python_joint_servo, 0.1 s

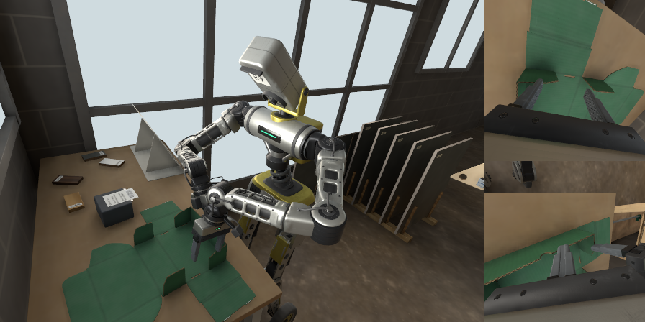R joints 52 22 -64 106 66 -80 72, 387 37 92, 1 48 -88, 1 88 48, 0. L joints 77 37 -87 104 68 -83 -23, 465 124 93, 20 -1 -98, 98 -1 20, 79. Torso joints 454. Base. Camera 795 591 736, -60 -64 -48, -75 65 8
right.servo_j([0.908, 0.389, -1.113, 1.855, 1.160, -1.395, 1.260])
right.gripper.move(0.000)
left.servo_j([1.347, 0.637, -1.525, 1.808, 1.193, -1.445, -0.397])
left.gripper.move(0.079)
torso.move(0.454)
base.move(0.000, 0.000, 0.000)

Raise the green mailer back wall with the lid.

right.servo_j([0.892, 0.389, -1.125, 1.837, 1.147, -1.381, 1.245])
left.servo_j([1.345, 0.642, -1.528, 1.816, 1.183, -1.441, -0.391])
left.gripper.move(0.080)
torso.move(0.453)
